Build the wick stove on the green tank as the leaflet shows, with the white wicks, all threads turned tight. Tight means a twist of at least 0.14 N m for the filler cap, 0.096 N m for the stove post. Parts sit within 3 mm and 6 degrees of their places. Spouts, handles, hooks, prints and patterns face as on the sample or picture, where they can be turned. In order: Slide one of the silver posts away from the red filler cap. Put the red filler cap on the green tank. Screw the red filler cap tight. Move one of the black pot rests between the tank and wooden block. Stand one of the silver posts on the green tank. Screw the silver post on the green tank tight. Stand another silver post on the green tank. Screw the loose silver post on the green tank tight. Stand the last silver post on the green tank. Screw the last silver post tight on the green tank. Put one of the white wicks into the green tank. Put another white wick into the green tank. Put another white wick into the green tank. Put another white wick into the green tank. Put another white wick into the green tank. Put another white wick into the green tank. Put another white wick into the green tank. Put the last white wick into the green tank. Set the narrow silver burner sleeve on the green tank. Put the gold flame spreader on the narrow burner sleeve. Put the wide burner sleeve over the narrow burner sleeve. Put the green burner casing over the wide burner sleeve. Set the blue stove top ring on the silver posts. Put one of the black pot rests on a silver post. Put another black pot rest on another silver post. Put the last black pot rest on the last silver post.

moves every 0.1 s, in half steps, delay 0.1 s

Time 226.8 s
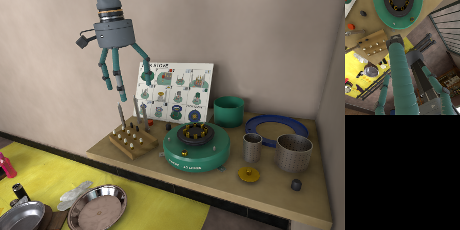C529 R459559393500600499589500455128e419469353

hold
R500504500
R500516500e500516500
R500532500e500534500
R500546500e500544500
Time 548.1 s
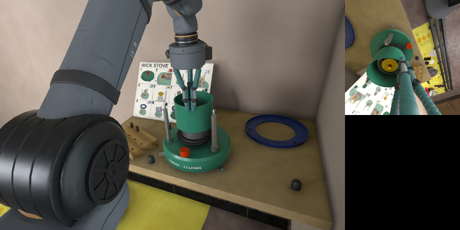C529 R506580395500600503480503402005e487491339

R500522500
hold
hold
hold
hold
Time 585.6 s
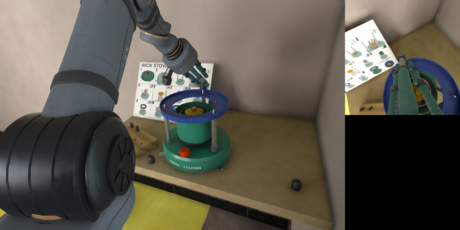C529 R521571436548570552588464468031e478494344

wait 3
R500504500
R498510500
R498514500
R500516500
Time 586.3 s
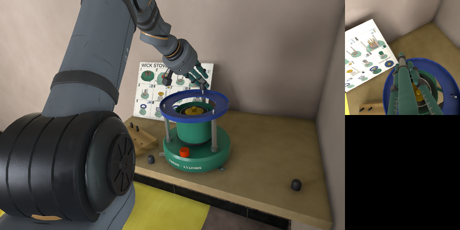C529 R521572436548570552588464468031e478495345

R500518498
R500520498
R500514500
hold
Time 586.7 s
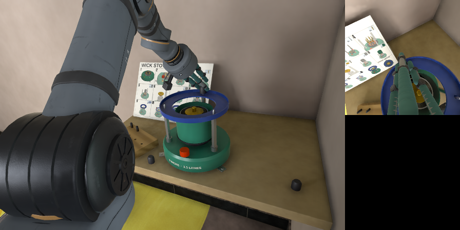C529 R521575436548570552588464468031e478496346

hold
R500502500500500502510
R500502500500500502508
R500500500
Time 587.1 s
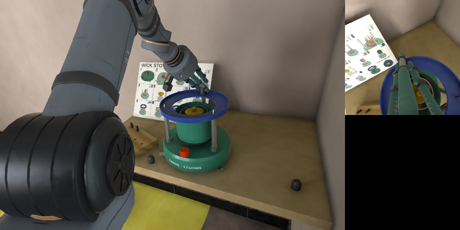C529 R521576436548570552588464468031e478496346

hold
R498496498
R495482493
R491466489
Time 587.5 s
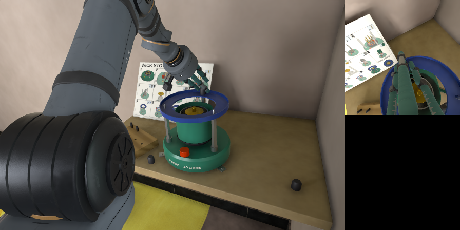C529 R521576436548571552588465468039e478496346

R490460486
R496466483500502500505
R516476474499504506500
R540484461496508512500
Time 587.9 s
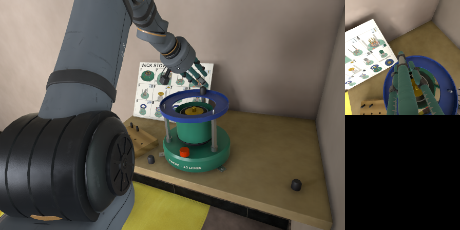C529 R520568433548570552588465467040e477491342

R566492443494514517500
R578500432493518521500
R581508426491520521500
R579518426491522521500
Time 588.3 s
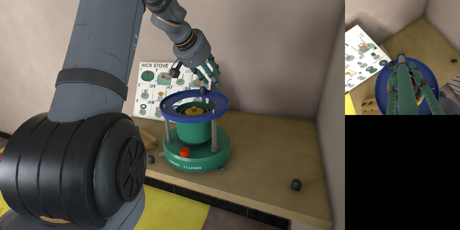C529 R534566420543579544588475459044e489485334

R577526426491522521500
R575534425491522519500
R569542425490524517500
R565550426490524517500
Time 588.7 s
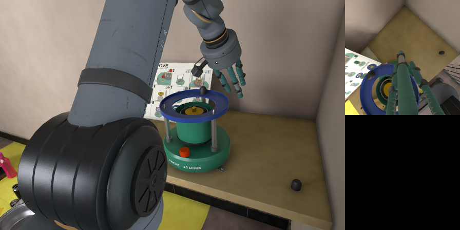C529 R548571406538586534584484448044e499485330

R558556427490524515500
R556564427492522513500
R550570430492522511500
R546574432490522511500
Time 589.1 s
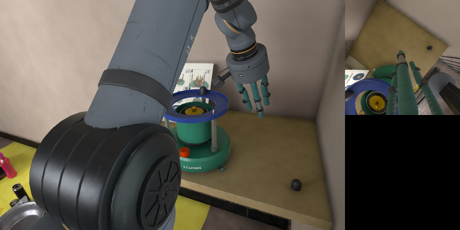C529 R560583390533592522575489435044e509489328

R541576433491520509500
R539578435493518509500
R539580437493518507500
R539580437493518505500
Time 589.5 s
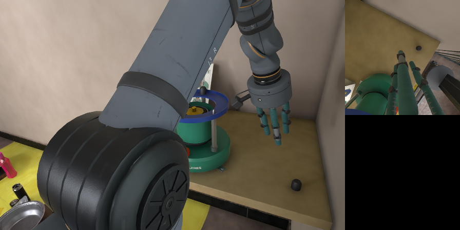C529 R571602373528596510564490424044e522498328

R538578441493514505500
R538572443493514505500
R532554456495510503500
R520536470498506502500
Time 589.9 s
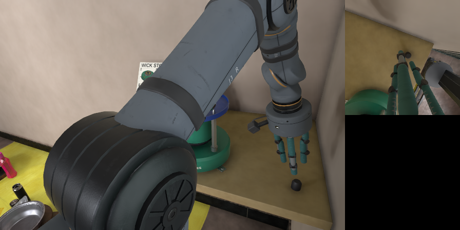C529 R578617362525597503556488418044e530505327

R510518485498504500500
hold
R500500502500500500500
hold
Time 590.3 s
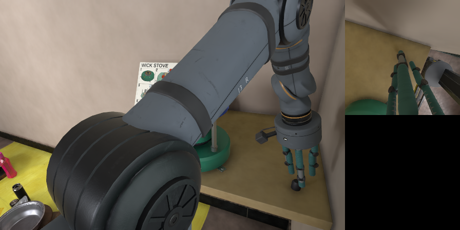C529 R581622358524597501553488416044e533509327

hold
hold
hold
R500512500
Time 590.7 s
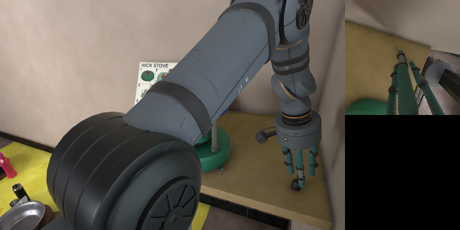C529 R581622358524597501553488416044e533509327

R502524500
R504530501
R502526500
R500516500
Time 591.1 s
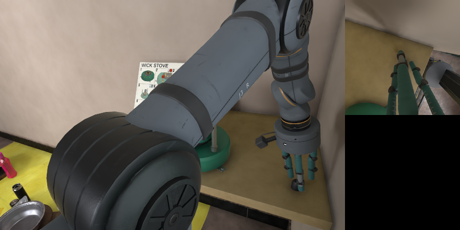C529 R581627358524597501554488416044e534512328

hold
hold
R500500500500500500478
hold
hold
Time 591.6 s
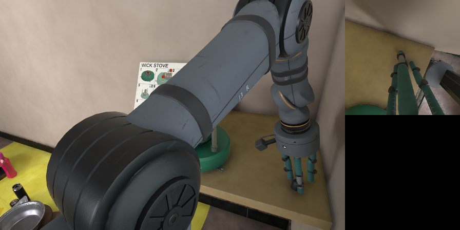C529 R581628358524597501553488416044e534514328

hold
hold
hold
hold
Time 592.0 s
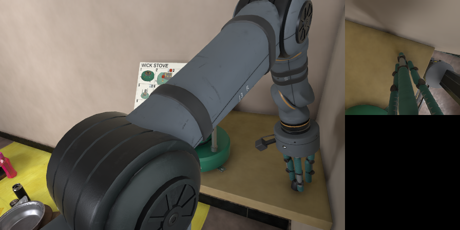C529 R581628358524597501553488416031e534514328

hold
R500496500
R496484501
R489468505500504500500
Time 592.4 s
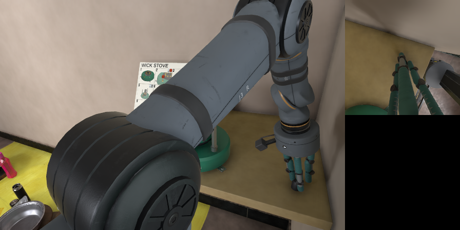C529 R581628358524597501553488416030e534514328

R470446514500512500500
R453430522500520502500
R439420530500524502500
R433418531500526502500
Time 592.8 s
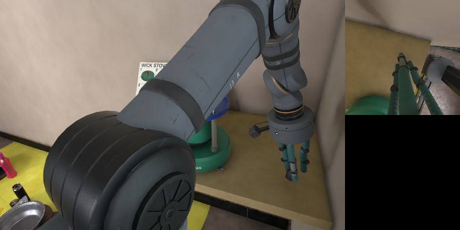C529 R576617361524597500547488412030e528506329

R433416533500526502500
R433416533498528502500
R433414535498528502500
R433416535500528502500
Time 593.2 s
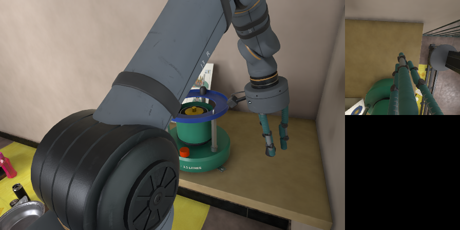C529 R562599368523597495529489405031e516496331

R433418535500528500500
R430418537498530500500
R428424541498530500500
R425432544498530500500
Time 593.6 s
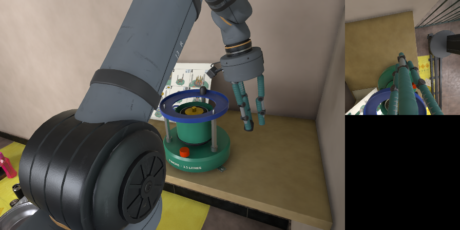C529 R547581376521597491508489401031e505491333

R425452548498530500500
R427474548498528500500
R440496540498522500500
R458508529498516500500
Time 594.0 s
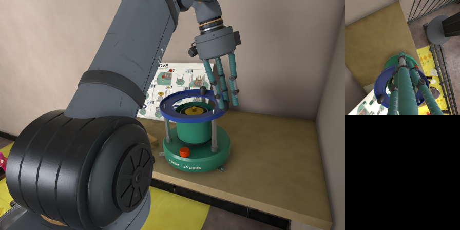C529 R530570387518597485484488402031e495499344

R480508515
R495504505500502500500
hold
hold
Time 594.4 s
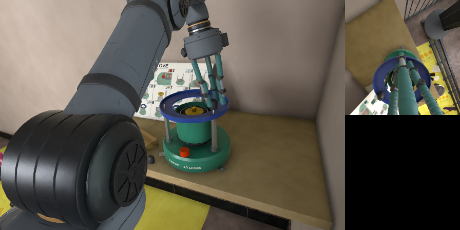C529 R526571390518597483479487403031e494503346

hold
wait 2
R500504500500500498500
R502510500
R500514500
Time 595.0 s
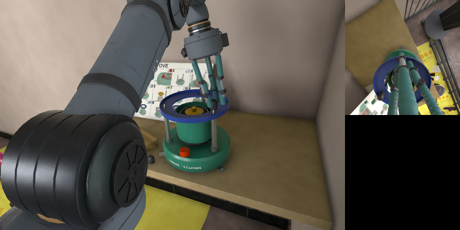C529 R526572390518597483479487403031e493502346

R502516500
R500518500
R500518500
R500510502
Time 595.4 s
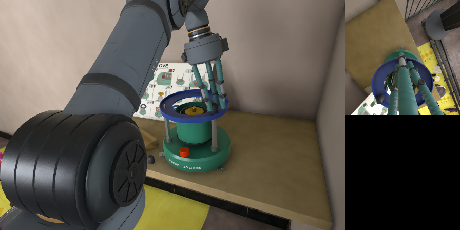C529 R526575390518597483479487403031e493503346

hold
R500500500
hold
hold
